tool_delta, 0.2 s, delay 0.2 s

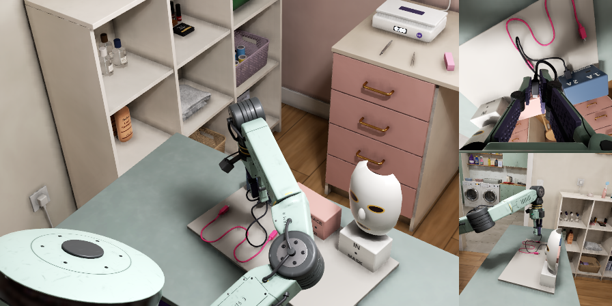R 31 1109 1211, 12 99 5, -34 0 94, 12. Base. Camera 2091, -3 63 78, 100 4 0

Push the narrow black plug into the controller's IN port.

R469510560496510449488
